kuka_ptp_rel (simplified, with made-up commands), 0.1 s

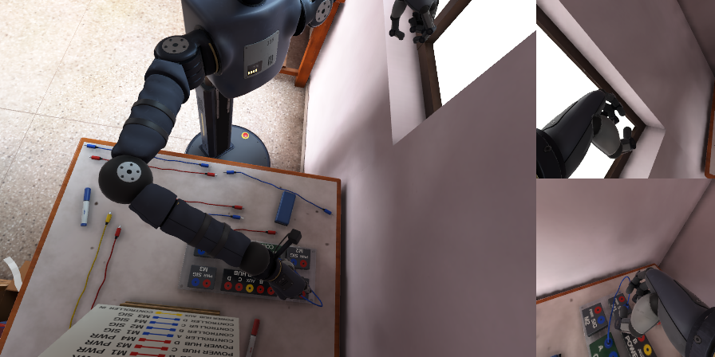R joints 101 53 -119 84 102 -27 35, 657 -262 225, 1 44 -90, 100 -2 0, 15, tips 17 26 106, 18 68 108, 6 43 74, -10 40 66, -21 39 59. L joints 12 124 44 137 93 -66 72, 386 212 587, 50 0 -87, -87 0 -50, 12, tips 17 -28 106, 17 -66 108, 6 -43 74, -10 -40 66, -21 -39 60. Torso joints 771. Base. Camera 552 -450 1044, -19 34 -92, 62 77 16

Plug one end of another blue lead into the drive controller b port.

R: PTP_REL {A1 -0.19, A2 -0.61, A3 1.22, A4 1.01, A5 0.36, A6 -1.86, A7 -4.58}
R: GRIP(15.1)
L: PTP_REL {A1 -0.04, A2 0.12, A3 0.06, A4 -0.01, A5 0.02, A6 0.03, A7 0.08}
L: GRIP(12.2)
